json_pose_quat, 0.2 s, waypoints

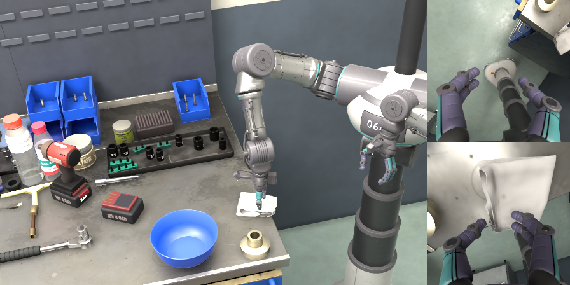R 289 -249 46, -2 -1 -100, -91 -40 2, 29, tips 0 -20 96, 8 20 97, -8 20 97. L 260 30 232, 22 -13 -97, -35 -94 5, 45, tips 0 29 96, 8 -27 97, -8 -28 97. Camera 1176 256 985, -66 -48 -58, -55 83 -7
{"right": {"position": [0.289, -0.249, 0.046], "rotation": [0.011, 0.838, -0.546, -0.004], "gripper": 0.029, "thumb": [0.000, -0.020, 0.096], "index": [0.008, 0.020, 0.097], "middle": [-0.008, 0.020, 0.097]}, "left": {"position": [0.260, 0.030, 0.232], "rotation": [0.046, 0.976, -0.173, 0.123], "gripper": 0.045, "thumb": [0.000, 0.029, 0.096], "index": [0.008, -0.027, 0.097], "middle": [-0.008, -0.028, 0.097]}}

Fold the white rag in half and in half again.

{"right": {"position": [0.268, -0.267, 0.041], "rotation": [0.005, 0.839, -0.545, 0.016], "gripper": 0.022, "thumb": [0.000, -0.015, 0.095], "index": [0.008, 0.016, 0.096], "middle": [-0.008, 0.016, 0.096]}, "left": {"middle": [-0.008, -0.029, 0.097]}}
